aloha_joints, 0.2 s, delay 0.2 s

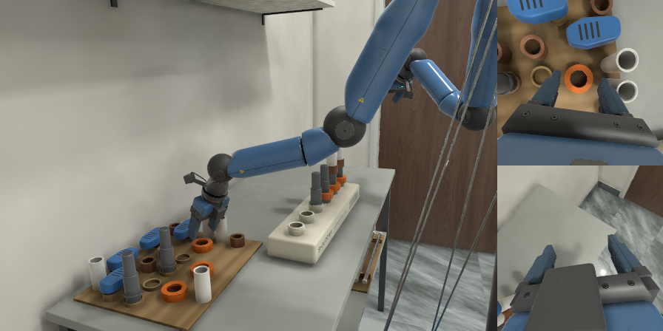R joints 24 -3 131 0 -83 0, 489 -398 348, 65 -29 -71, -40 -91 0, 94. L joints 35 19 58 17 -55 142, 554 482 71, 45 3 -89, 7 -100 0, 65. Torso joints 802. Base. Camera -314 1080 542, 71 -65 -27, -68 -73 -5
[0.609, 0.332, 1.021, 0.288, -0.966, 2.486, 0.70, 0.421, -0.059, 2.285, 0.003, -1.442, -0.004, 1.00, 0.802, 0.000, 0.000, 0.000]

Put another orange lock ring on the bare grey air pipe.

[0.606, 0.338, 0.994, 0.291, -0.946, 2.481, 0.70, 0.421, -0.059, 2.285, 0.003, -1.442, -0.004, 1.00, 0.802, 0.000, 0.000, 0.000]
